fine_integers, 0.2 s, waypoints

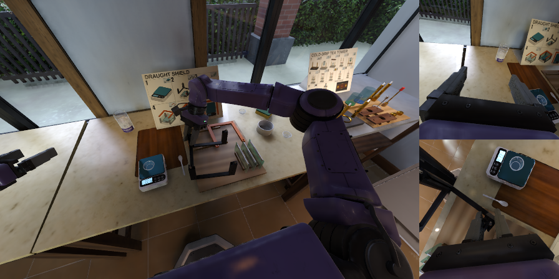R 511 -46 155, -25 34 -91, 80 60 0, 26. L 523 442 230, 89 -19 -42, -21 -98 1, 94. Base. Head -16 49. Camera 125 -21 593, 63 -18 -75, -28 -96 0
51144,-4614,15517,-12321,-24530,-2739,2635,52325,44163,23030,25399,-2683,16164,9400,0,0,0,-2793,8548

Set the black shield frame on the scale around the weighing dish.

53115,-1403,15801,-17739,-21409,-3880,11,52333,44171,23046,25404,-2684,16159,9400,1,0,-10,-2766,8529
